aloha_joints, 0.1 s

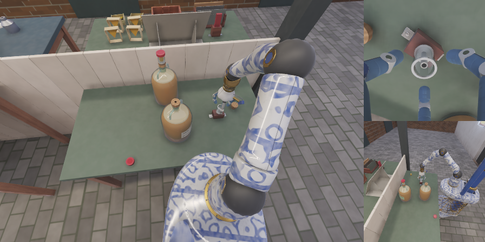R joints 13 44 15 100 -16 39 -100, 538 -16 808, -1 0 -100, -35 94 0, 65, tips 0 -40 147, 35 21 146, -36 21 146. Torso joints 511. Base. Camera 7 158 1519, 50 5 -87, 11 -99 0
[0.224, 0.761, 0.255, 1.744, -0.282, 0.684, -1.742, 0.46, 0.000, -0.040, 0.147, 0.035, 0.021, 0.146, -0.036, 0.021, 0.146, 0.511, 0.000, 0.000, 0.000]

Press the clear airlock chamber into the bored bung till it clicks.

[0.216, 0.803, 0.244, 1.734, -0.293, 0.651, -1.734, 0.40, 0.000, -0.035, 0.147, 0.032, 0.019, 0.146, -0.032, 0.019, 0.146, 0.511, 0.000, 0.000, 0.000]
